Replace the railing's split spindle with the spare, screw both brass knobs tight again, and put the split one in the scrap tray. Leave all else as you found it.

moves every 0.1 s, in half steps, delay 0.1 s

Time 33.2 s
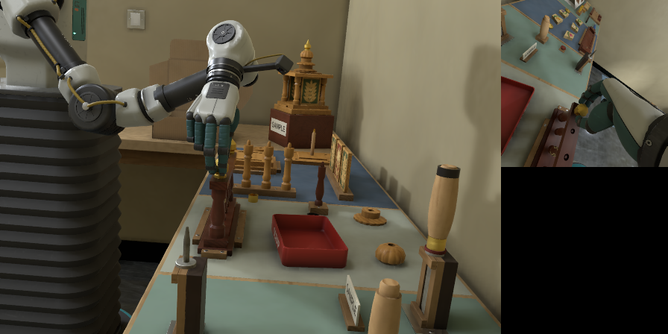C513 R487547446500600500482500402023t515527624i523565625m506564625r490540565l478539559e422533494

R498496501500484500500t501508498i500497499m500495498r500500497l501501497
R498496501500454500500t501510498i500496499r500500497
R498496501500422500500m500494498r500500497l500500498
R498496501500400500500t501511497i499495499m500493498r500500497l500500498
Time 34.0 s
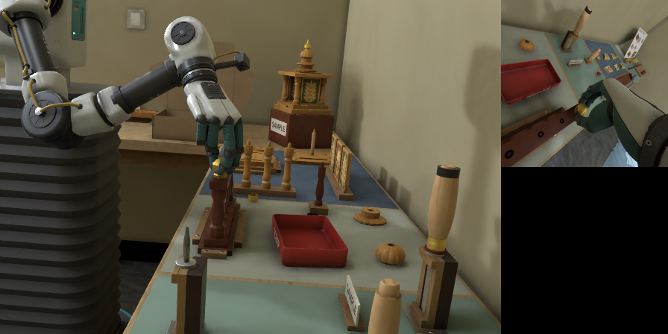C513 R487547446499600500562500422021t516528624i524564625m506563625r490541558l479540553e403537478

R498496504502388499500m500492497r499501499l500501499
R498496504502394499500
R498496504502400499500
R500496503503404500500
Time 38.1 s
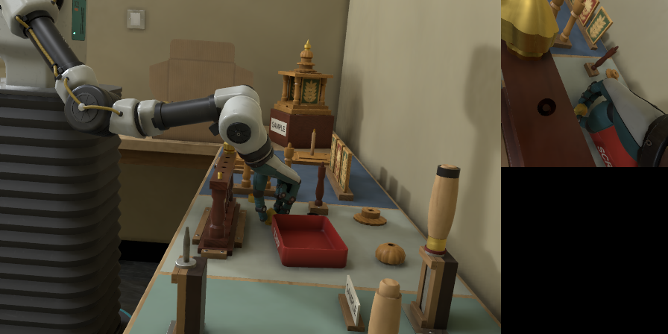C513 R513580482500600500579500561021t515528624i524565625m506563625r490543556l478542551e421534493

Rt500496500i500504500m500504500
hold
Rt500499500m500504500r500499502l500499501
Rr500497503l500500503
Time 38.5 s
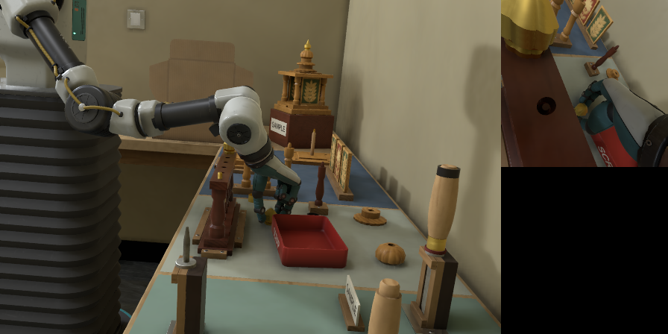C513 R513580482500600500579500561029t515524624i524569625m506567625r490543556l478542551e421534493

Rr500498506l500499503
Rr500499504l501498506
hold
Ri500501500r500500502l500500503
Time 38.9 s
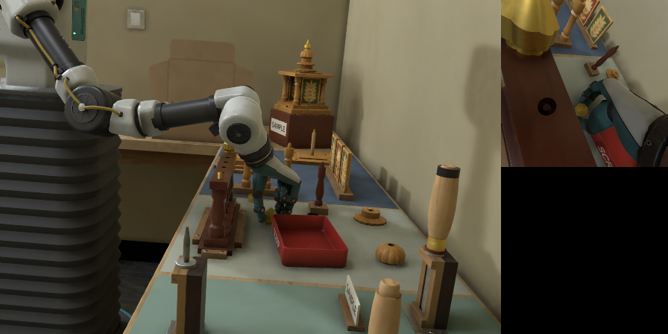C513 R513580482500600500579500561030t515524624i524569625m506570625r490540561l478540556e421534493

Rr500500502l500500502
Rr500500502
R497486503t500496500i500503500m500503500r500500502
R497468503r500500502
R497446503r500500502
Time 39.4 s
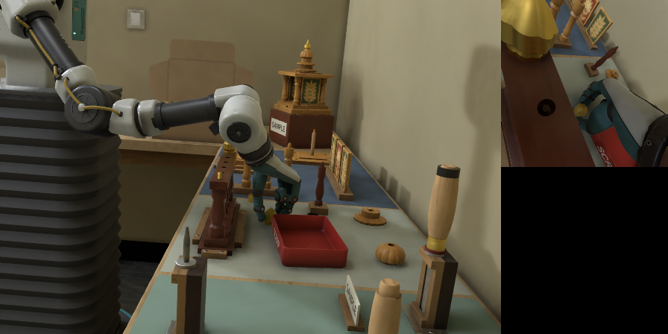C513 R513579482500600500579500561034t515522624i524571625m506571625r490540564l478539559e421534493

R498428501
R497410503
R495396504500502500500
R484392513500510500500
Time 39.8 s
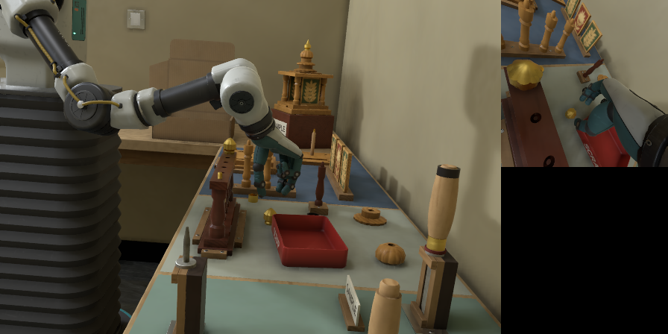C513 R512564482500600500580500561037t515520624i524573625m506573625r490540566l478539559e421533491

R466396525500520500500
R444412539500534500500
R428430550500544500500
R421448555501548502500
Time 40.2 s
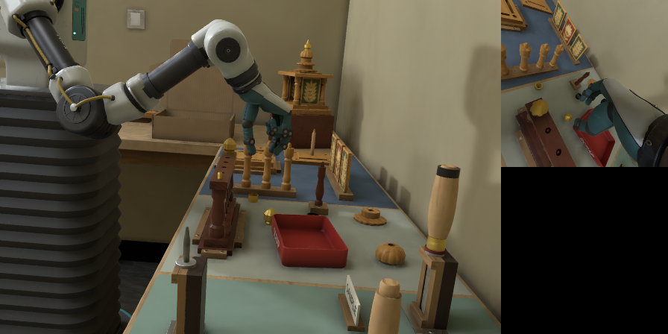C513 R505545488501600500589500546037t515520624i524573625m506573625r490540566l478539559e418534489

R426458554501546502500
R441468545501538502500
R461480531501526502500
R478488518498516501500
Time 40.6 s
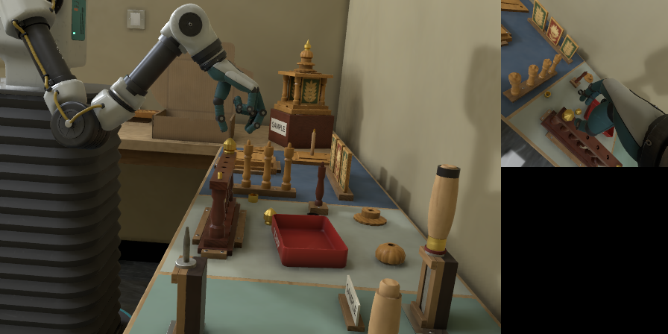C513 R492538496501600500598499521037t515520624i524573625m506573625r490540566l478539559e411543499

R488492510498508501500
R492494506
hold
hold
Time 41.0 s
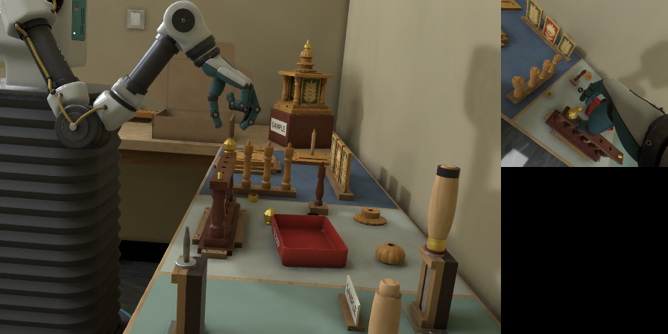C513 R489536498500600500599500513037t515520624i524573625m506573625r490540566l478539559e411544504

hold
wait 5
R497508503500512500500t500503500m500499500
R498520504500526500500t501509499i499497500m500496499r500501498l501500499
R498532504500550500500t500503500i499500500m500499500r500501500l501500500
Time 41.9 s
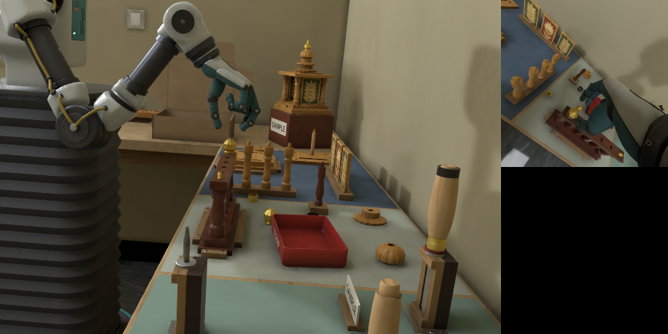C513 R489538498500600500600500508035t515522624i524573625m506572625r490540566l478539559e411545505

R498536504500568500500t500498501i500500501r500500501
R498536504500578500500m500502501
R497530503498578501500t500503500i501495500m500496500
R498520501498572501500t500506500i500494500
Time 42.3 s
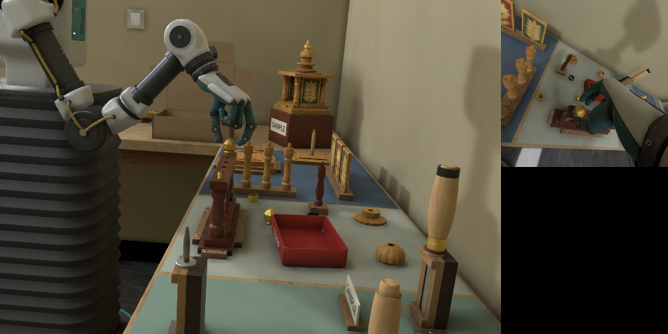C513 R489545499500600501593500463034t515522625i524572626m506572625r490540566l479539559e409548522

R498510501497562500500i500494500m500495500
R500502500499538498500t500505500i500495500m500496500
R498498501t500501500i500498500m500498500
Rt501507498i499497499m500498499r500500499
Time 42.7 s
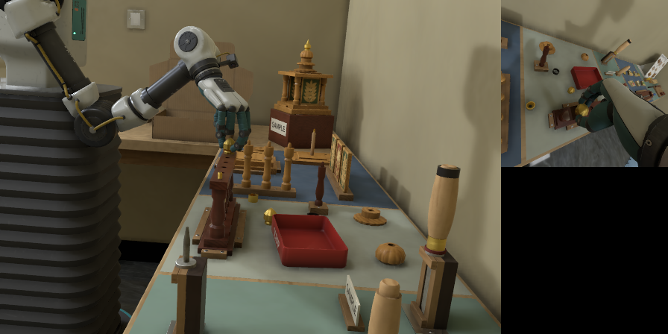C513 R489548499500600500574500433023t515527625i524565626m506566625r490540566l479539559e410546533

R497498503498500501500t502514496i499495498m500496498r500500497l500500497
Rt502518494i499493497m500493497
R500496503t501514496i499494498m500495498r500500497
Rt501510498i499495499m500496499r500500497l501500498
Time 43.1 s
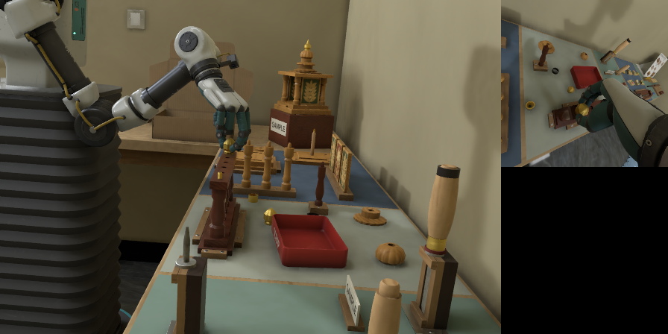C513 R489548499500600500574500433020t515530624i524565625m506565625r490540564l479540557e410546534

R500496500500484500500t501510497r500500497l501501498
R498496501500454500500t501511497r500500497l500501498
R497496500500426500500i499494498m500495498r500500497l500500498
R498496501502410499500t501513496i499493498l500500498
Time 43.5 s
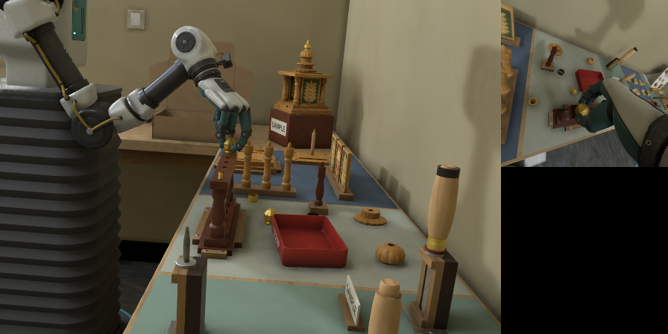C513 R489548499499600500586500449021t515529624i524565625m506565625r490540560l479540554e409547531

R498496501502404499500t501515496m500494498r500501498l500501498
R498496501502400499500t500516495i499493498m500494498r500501498l500501498
R500496503500400500500
R500496503500400500500r500501499l500501499
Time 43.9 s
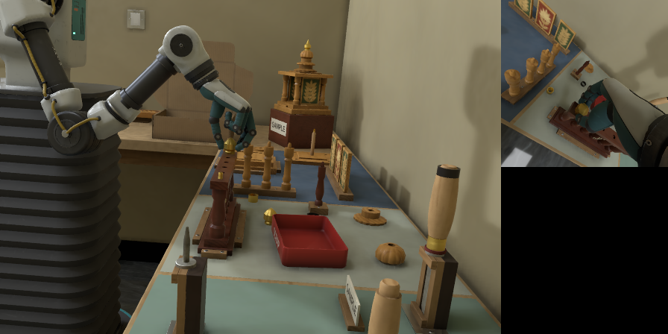C513 R489548498500600500599501513020t516530624i524564625m506565625r490541557l479541552e405548509

R500496503502398499500
R500496503502396499500
R500496503502400499500r499501499
R500496503503410500500
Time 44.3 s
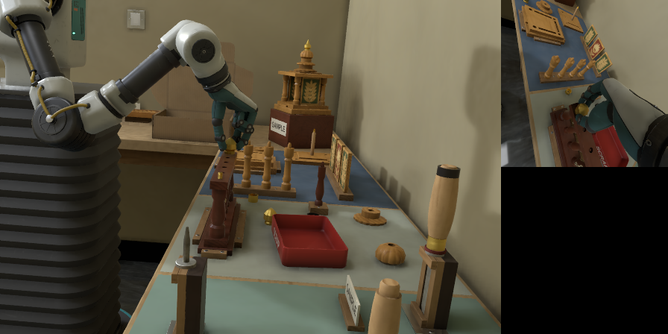C513 R489548498500600499573501568020t515530624i524564625m506565625r490541557l478542551e407541488

R500494503503426500500t500509498i499496499m500496499r500501500
R500494503502452499500t500502500i500499500m500499500r501500500
R498496504500476500500t500498500i500502500m500502500
R498496504500500500500t500497500i500504500m500504500r500499500
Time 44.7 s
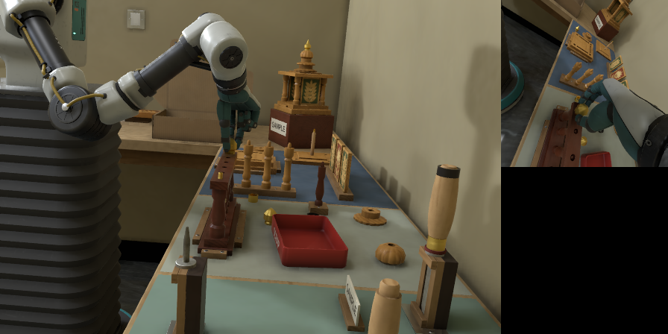C513 R489548498500600500528500596022t516528625i524565625m506565625r491542556l478542551e416534486

R500496503500524500500
R498498501500556500500
R498498501500584500500
R497498503500606500500
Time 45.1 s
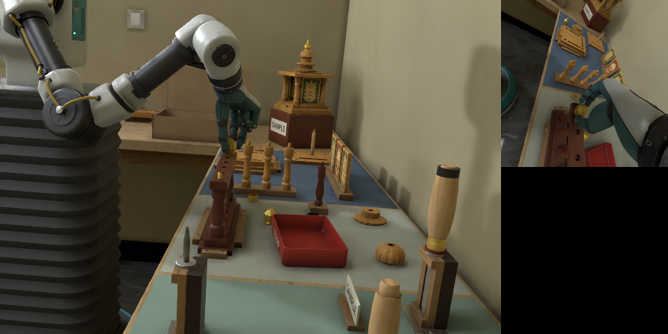C513 R489548498500600500550500586029t516525624i524569625m506569625r490541556l478542551e413536486

R498496504500612500500t500499500r500499502l500499501
R498496504500608500500i500501500l500498503
R500496503500602500500t499499500r500499506l501498506
R500498503498598501500m500501500r500500504l500499504
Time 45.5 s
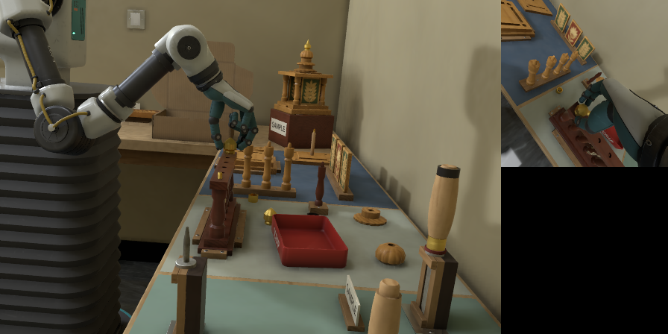C513 R489548499500600501596500529030t516525624i524569625m506569625r491540558l478540553e404545496

R498498501498598501500r500500503
R497498503498596501500t500505500i500496500m500496500r499500505l500499504
R497496503497596503500
R498496504497582503500t500505500i500495500m500496500r500500503
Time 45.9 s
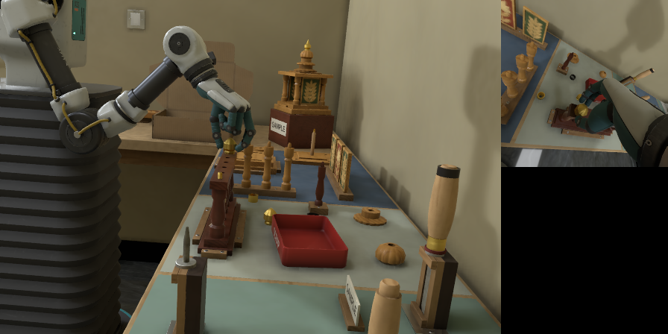C513 R489548498501600502593500463026t515526625i524567625m506568625r490540565l478539558e407549520

R499496506497556503500t500502499i500499500m501500500
R500498503498526501500t502508498i499497499m500498499r500500498l501500499
R500498503498502501500t503514496i499494498m500494498r500500497l501500497
R498498501500476500500t503517495i499493498m499493497r500500497
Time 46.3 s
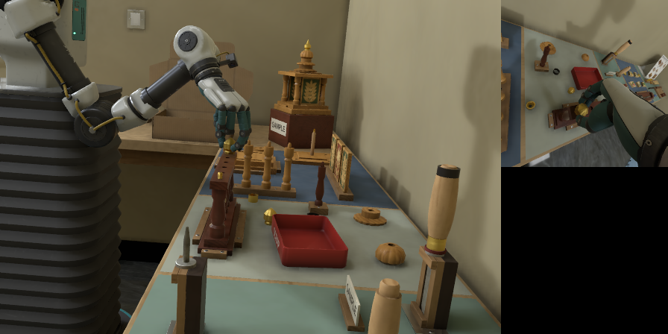C513 R489548499500600500575500434022t514528624i524565625m506566625r490540565l479539559e410546533

R498498501500444500500r500500497l501500497
R498496501500420500500i499492498m500493498r500500497
R498496501500406500500m500494498r500500497l501501497
R500496503500402500500r500500497
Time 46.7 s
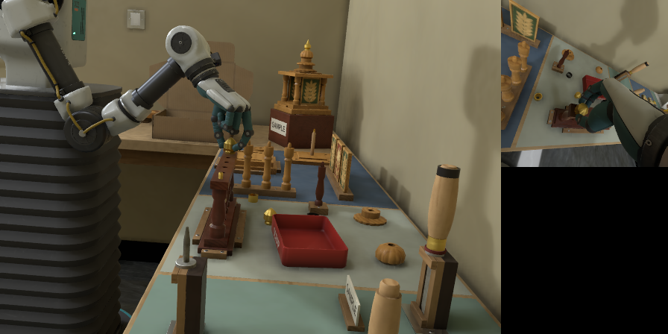C513 R489548498500600500592500462020t516529624i524565625m506564624r490540562l479539556e408548524

R500496503500402500500
R498496504502402499500t500516496r500501497l500500498
R498496504502398499500
R498496504502390499500
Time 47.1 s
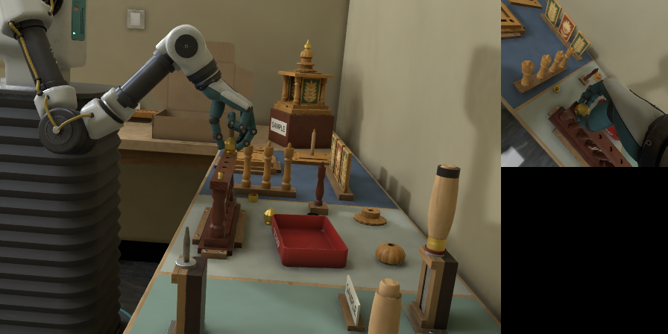C513 R489548498500600500593500536020t516529624i524565625m506564624r491540558l479540553e405547499

R500496503502386499500t499516495r499501499l500501499
R500496503503394500500
R499496506503412500500t500510498i499495499m500496499r500501500
R499496506502444499500t500502500i500499500m500499500r501500500l500499500
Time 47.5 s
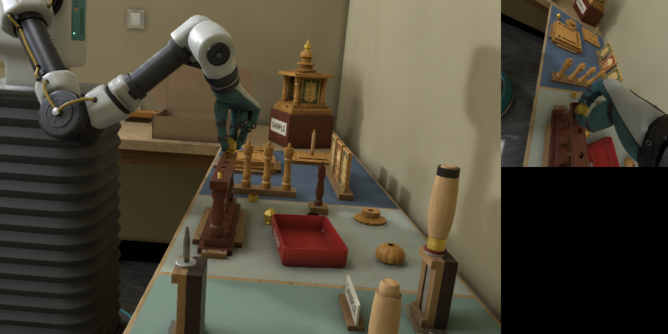C513 R489548498500600500544500590020t516529624i524565625m506564624r490541557l479541552e411537486

R498496504502474499500t500498500i500502500m500502500
R497496503500498500500t500497500i500504500m500504500r500499500
R497498503500520500500i500504500m500504500
R500498503500548500500i500502500m500502500
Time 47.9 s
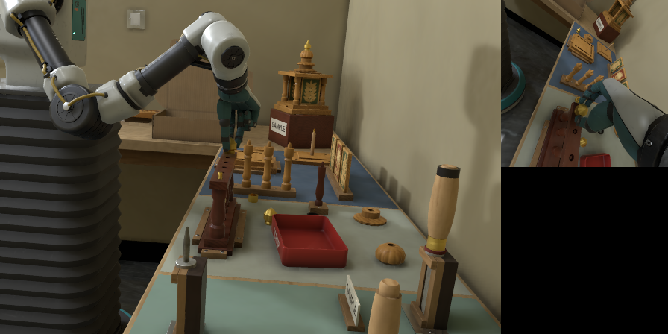C513 R489547498500600501529499596027t516526625i524568625m506567625r491541557l478540552e416534486

R498498501498572501500
R498496501498590501500
R497496503499598498500t500499500r500500502l501500502
R498496504499602498500m500501501
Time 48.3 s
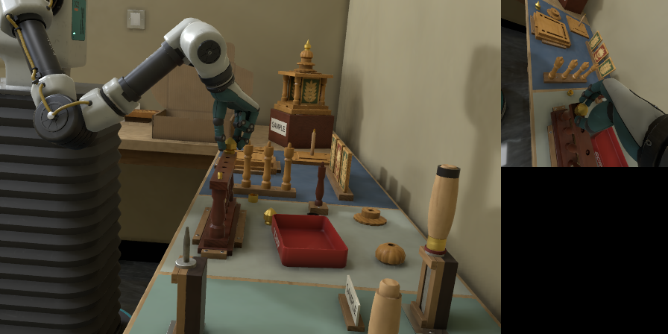C513 R489547498499600500573500568029t516525625i524569625m506568625r491540557l478540552e408539486

R498498504499602498500i500501500r499500505l500499505
R500498503500602500500t499499500l500499503
R500498503500600500500m501501500r500500502
R500496503498598501500r500500502l501500502
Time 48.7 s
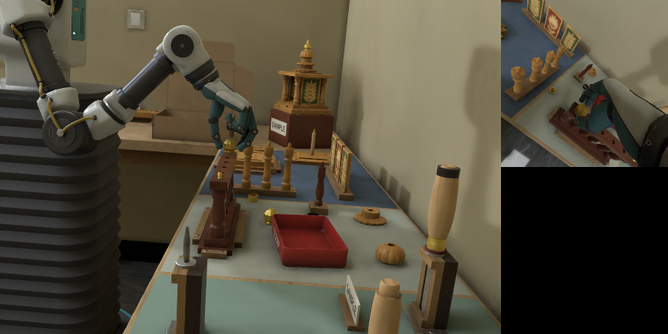C513 R489547498500600501600499504030t515524625i524570625m506569625r490540562l479539556e404548504

R497498503498596501500t500506500i500495500m500495500r500500504l500500503
R497496503497590503500
R498496504497576503500t500506500i500495500m500495500
R501496504498546501500t501503499i499500500m500499499
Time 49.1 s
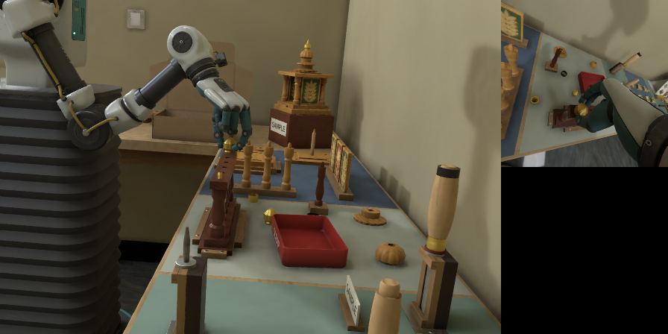C513 R489547498501600501586500449024t515527625i524566625m506566626r490540565l478539559e408548528

R500498503498518501500t502509497i499497499m500497498r500500499l501501499
Rt502515495i499494498m500494497r500500497l501501497
Rt502518495i499493498m500493497
Ri499493498m500493498r500500497l501500497
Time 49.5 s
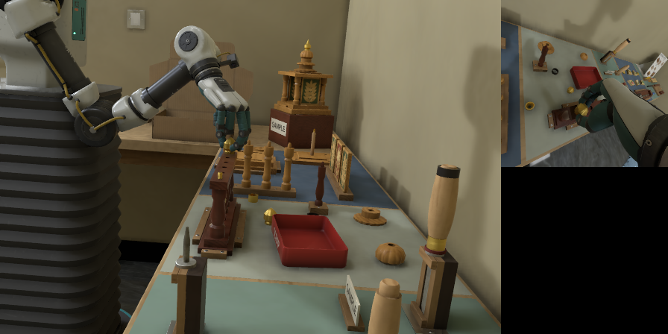C513 R489548498500600500574500433021t515529624i524565625m506565625r490540564l479539557e410546533

R500496503500480500500r500500497
R500496503500450500500l500500498
R498496501500424500500i499492498m499492497r500500497l500500498
R498496501500410500500
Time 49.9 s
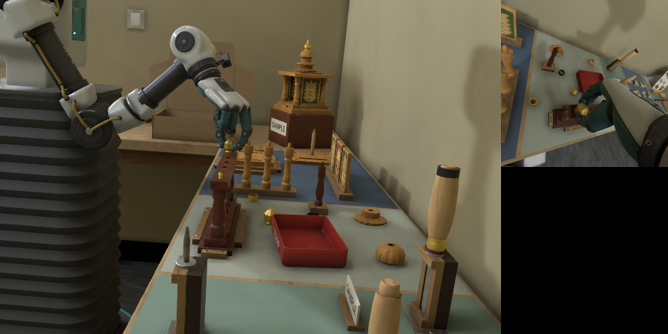C513 R489548498500600500587500450020t515530624i524565625m506565625r490540561l479539554e409547530

R498496501500404500500r500501497l500501498
R498496501500400500500
R498496504502400499500
R498496504502400499500m500494498r500501499l500501499
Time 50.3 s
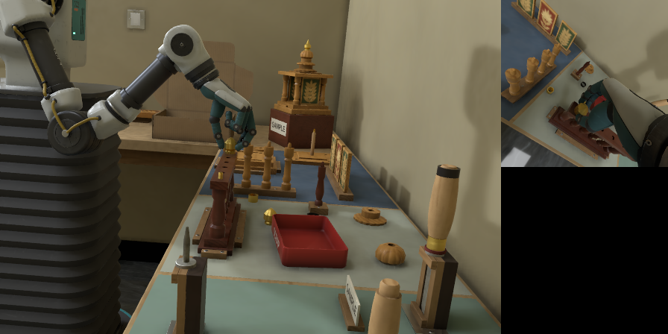C513 R489548498500600499600500506020t515530624i524565625m506564625r490541558l479540552e405548508

R498496504503398500500
R498496504501396502500
R498496504503400500500t500516495r499501499l500501499
R498496504502410499500
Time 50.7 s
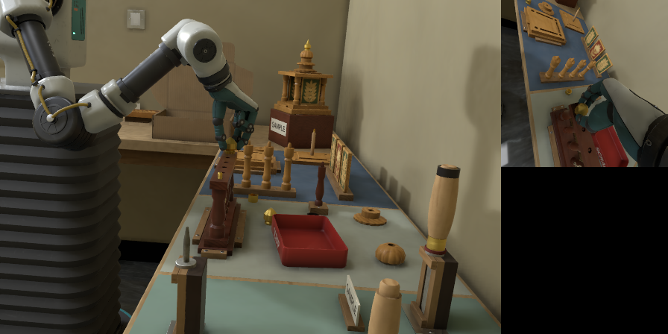C513 R489548498499600499572501569020t515530624i524565625m506564625r490542557l478541551e407541488

R498496504502428499500t500509498i499496499m500496499
R498496504502454499500t500501500i500499500m500499500r501499501l500499501
Rt500498500i500502500m500502500
R497496503500502500500t500497500i500504500m500504500
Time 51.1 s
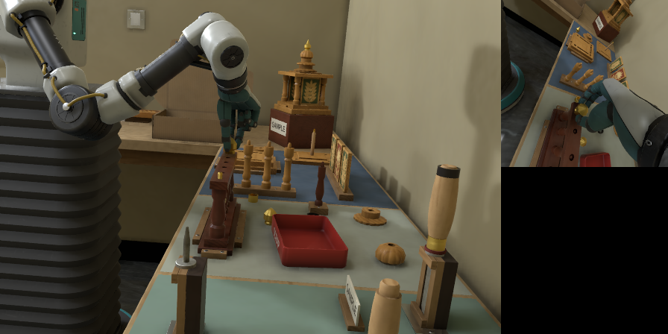C513 R489547498500600500527499596022t515528625i524565625m505564625r490542557l478542551e416534486

R497496503498528501500t500497500i500504500m500504500
R498498501498560501500i500502500
R498498501500588500500i500501500m500502500r500499502l501500501
R498498501500606500500l500500503
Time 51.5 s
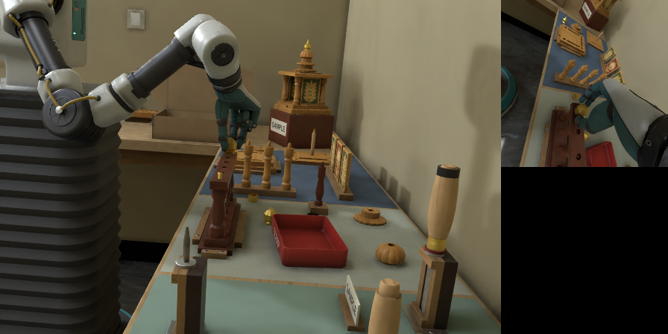C513 R489548498499600500552500585029t515525625i524569625m506569625r491541557l478541552e413536486

R498496504499612498500t500499500m501501500r499499506l500499504
R499496506499608498500l500499502
R501496504499600498500l501498503
R500496503500598500500r500500502l501499503
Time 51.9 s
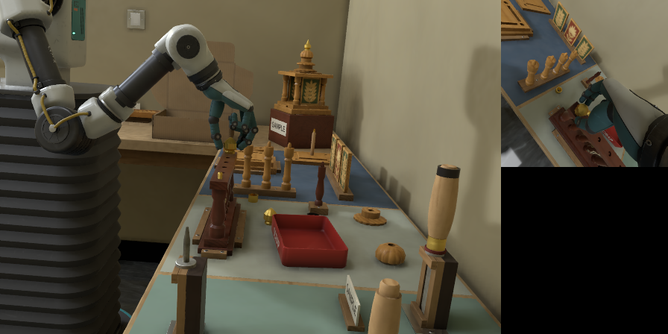C513 R489547499500600500596500528031t515524625i523569625m506570625r490540563l478540555e404546496

R498498501498598501500r500500502l501499503
R497498503498596501500t500506500i500496500m500495500r500501502l500500502
R497498503498594501500
R498496504498580501500t500506500i500495500m500495500r500500501l500500501
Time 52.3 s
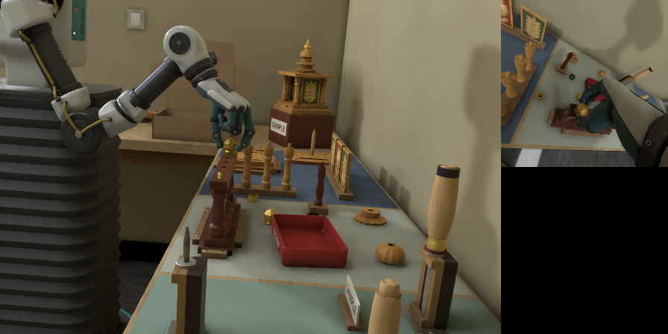C513 R489548498501600501595500469028t515525625i524568625m506569625r490540565l479539559e407549521

R500496503497554503500t501503499i500499500m500499500
R500496503t502509497i499497499m500497498r500500498l501500499
R500496503498500501500t503516495i499494498m499494497r500500497l501500497
R500496503500472500500t503518495i499493498m499493497r500500497
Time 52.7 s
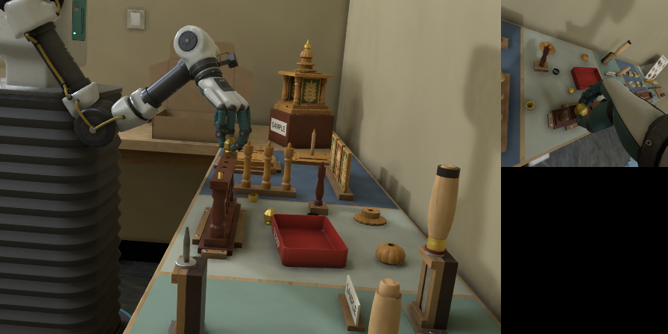C513 R489547498500600500575500434022t514529624i523566625m506565625r490540565l479539559e410546533

R498496501500442500500i499492498m500493498r500500497l501500497
R498496501500416500500r500500497
R497496503500406500500r500500497l500500498
R498496504500404500500r500500497l500500498
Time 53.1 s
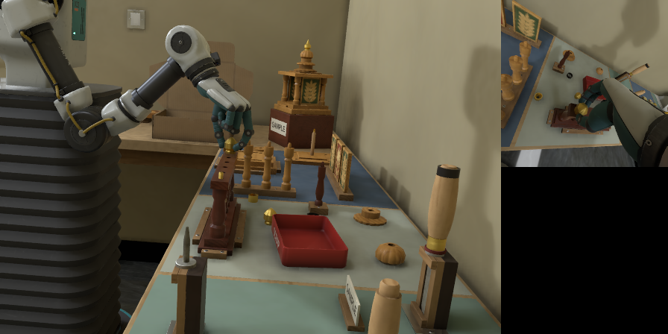C513 R489547498500600500596500472021t515530624i523566625m506565625r490540561l479539555e408548524

R498496504500404500500
R498496504502402499500r500501497l500501498
R499496506503398500500
R499496506503390500500
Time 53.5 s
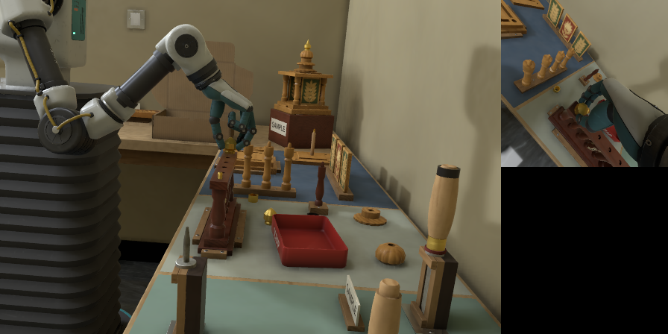C513 R489547498500600499593500538020t515530624i523566625m507565625r490540558l479540553e405546499

R498496504503386500500r500501499l500501499
R498496504503394500500
R497496505502416499500t501509498i500495499m500496499
R497496505502446499500t500501500i500499500m500499500r500499500l500499501
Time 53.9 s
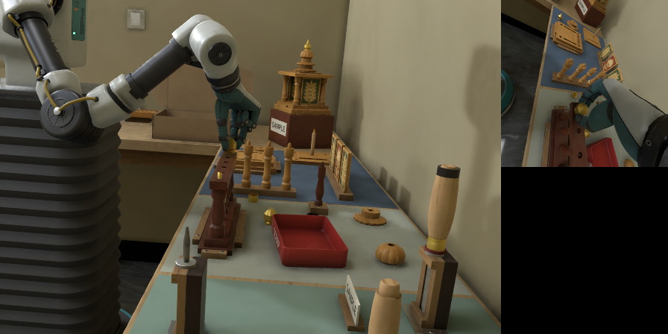C513 R489547498500600500543500590021t515529624i523566625m506564625r490541557l478541552e412537486

R497496505500476500500t500498500i500502500m500502500
R498496504500498500500t500497500i500504500m500504500
R497496503500522500500t500497500i500504500m500505500
R498498501500550500500i500502500m500503500
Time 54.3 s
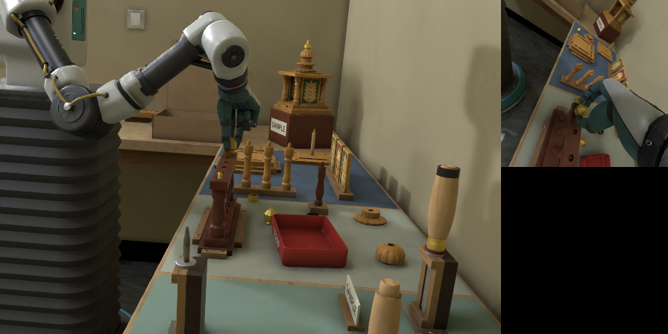C513 R489547499500600500529500596027t514525625i524568625m507567625r490540557l478540552e416534487

R498498501500576500500r500500501
R498498501500592500500r500500503l501499502
R498496501500600500500r500499504l501499505
R498496504500602500500r499501505
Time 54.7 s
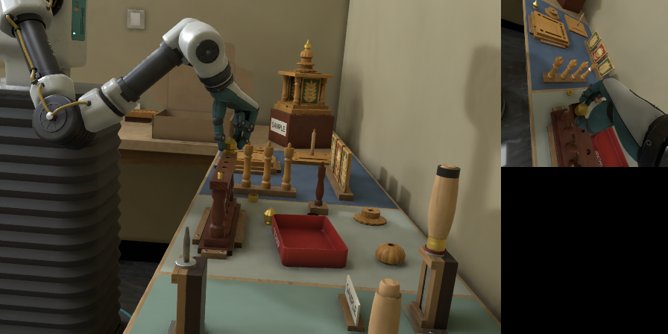C513 R489547498500600500574500567030t514524625i524570625m507569625r491540559l479539554e408540486

R499496506499602498500m500501500r500501504
R500496503497600500500r500501503l500500503
R500496503498598501500r500500502l500500502
R498498501498600501500r500500502
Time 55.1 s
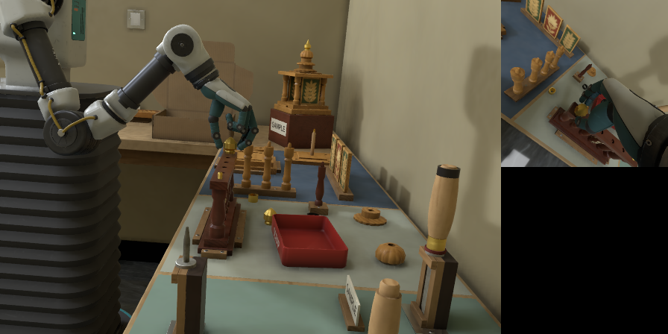C513 R489547498500600501599499512031t514524625i524570625m507570625r490541564l479539558e405548505

R497498503498596501500t501506500i500495500m500495500
R498498504498590501500
R498496504498572501500t500505500i500495500m500495500
R500496503498542501500t500503499i500499500m499500500
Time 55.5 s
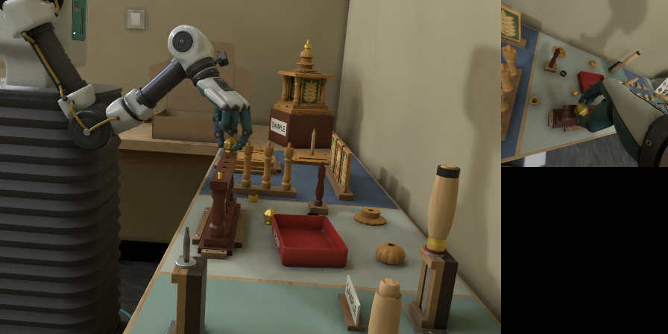C513 R489547498501600501582500442023t515528625i524566626m507566625r490541566l479539559e408548528

R500496503t501509498i499497499m500497499r500500499l500501499
R500498503498502501500t503515496i499494498m500495498r500500497l501500497
Rl501501497
Rt503512496r500500497
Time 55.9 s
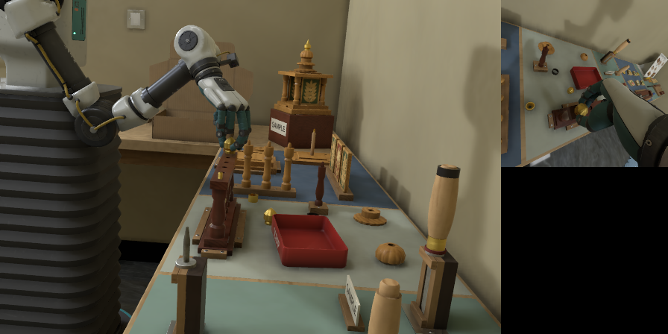C513 R489547499500600500574500433021t514529625i524565625m506565625r490541564l479539558e410546533

R498496501500478500500r500500497l500500498
R498496501500448500500l500500498
R498496501500422500500t502512497r500500497l500500498
R498496501500408500500i499493498l500501498
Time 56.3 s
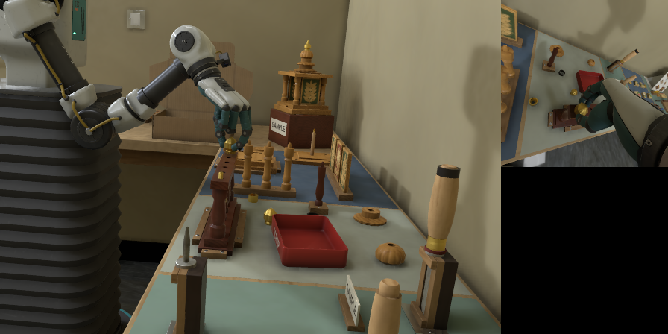C513 R489547498500600500587500451021t516530624i524565625m506565625r491541561l479540555e409547530

R497496503500402500500r499501497l500501498
R498496504500402500500t501514496i499492498m500495498l500501498
R498496504500400500500t501516495r500501498
R498496504503398500500t501517495i499491498m500494498l500501499
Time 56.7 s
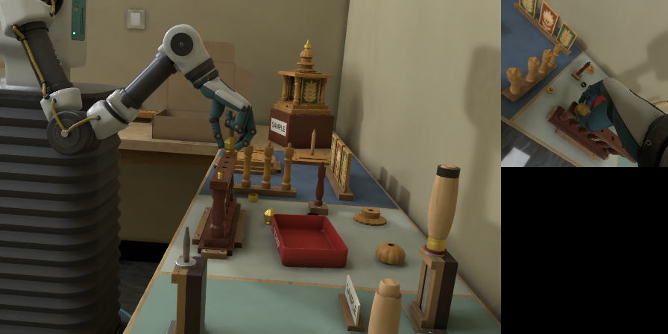C513 R489547498500600499599500516020t516529624i524565625m506564624r490541557l478541552e405548508

R498496504503398500500r500501499l500501499
R498496504503398500500
R498496504503402500500
R498496504503410500500
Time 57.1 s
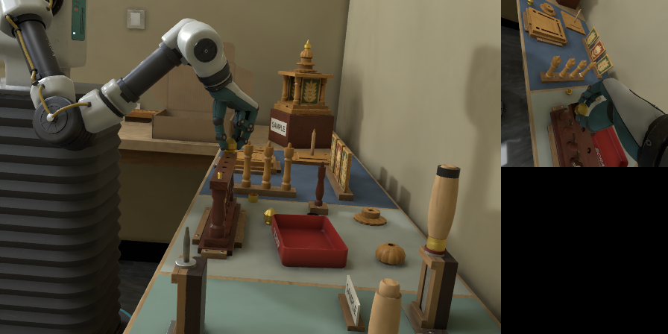C513 R489547498500600499564501577020t515530624i524565625m506564625r490542556l478542551e408540487

R498496504502430499500t501509498i499496499m500497499
R498496504500456500500t500501500i500501500m500501500
R498496504500484500500t500498500i500502500m500502500
R498496504500504500500t500496500i500504500m500504500
